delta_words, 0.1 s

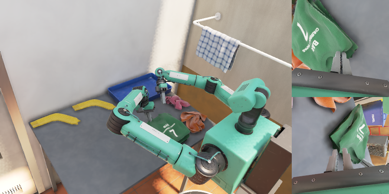R 210 990 1240, 16 64 -75, 14 -76 -63, 12. L 112 998 1066, 38 92 -10, -88 39 26, 2. Base. Camera 1100, 5 61 79, 100 -9 0

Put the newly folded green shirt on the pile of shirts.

R right 0 L right 1 up 5 tipnear 1 tipright 2 close 2 B500500500
